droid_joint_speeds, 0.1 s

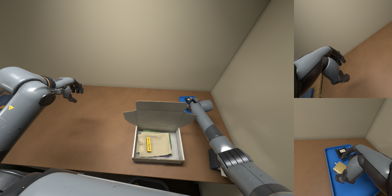R joints 29 18 -21 53 17 -35 58, 711 -249 37, 17 41 -90, 87 -49 -6, 33, tips 17 12 124, 27 80 125, 6 44 75, -13 40 67. L joints -25 55 29 143 50 -78 30, 426 407 360, 8 1 -100, -99 -11 -8, 40, tips 17 -19 124, 26 -75 125, 6 -75 125, -15 -75 121. Torso joints 834. Base. Head 9 49. Camera 127 12 746, 65 10 -75, 15 -99 0

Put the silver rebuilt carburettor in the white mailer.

[0.01, -0.04, 0.01, -0.09, -0.07, 0.06, 0.06, 0.65, 0.000, 0.000, 0.000, 0.000, 0.000, 0.000, 0.000, 0.000, 0.000, 0.000, 0.000, 0.000, 0.00, 0.00, 0.00, 0.00, 0.00, 0.00, 0.00, 0.58, 0.000, 0.000, 0.000, 0.000, 0.000, 0.000, 0.000, 0.000, 0.000, 0.000, 0.000, 0.000, 0.000, 0.000, 0.000, 0.00, 0.00, 0.00]
